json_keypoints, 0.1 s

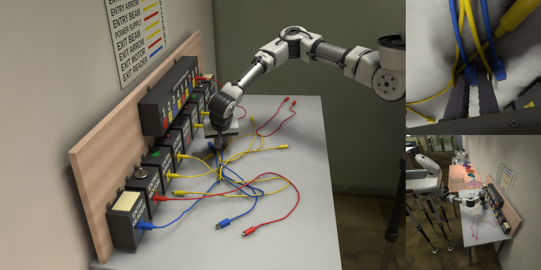R 759 -48 17, 16 -50 -85, 95 31 0, 13. Base. Camera 516 1052 643, 24 -85 -47, -97 -23 -8
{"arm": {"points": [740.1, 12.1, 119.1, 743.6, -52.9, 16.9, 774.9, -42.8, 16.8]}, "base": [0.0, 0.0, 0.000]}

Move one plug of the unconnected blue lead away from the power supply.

{"arm": {"points": [738.0, 8.4, 127.1, 747.7, -54.5, 24.9, 766.7, -48.3, 24.8]}, "base": [0.2, 0.0, 0.000]}
